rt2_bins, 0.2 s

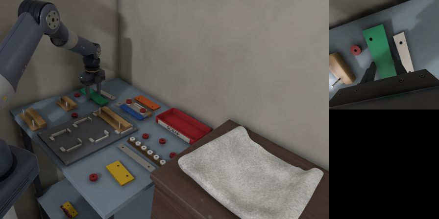R 641 -82 20, 0 0 -100, 83 -55 0, 48. Camera -380 -543 652, 84 9 -53, 17 -98 10

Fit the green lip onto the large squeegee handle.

0 123 125 148 128 128 111 165
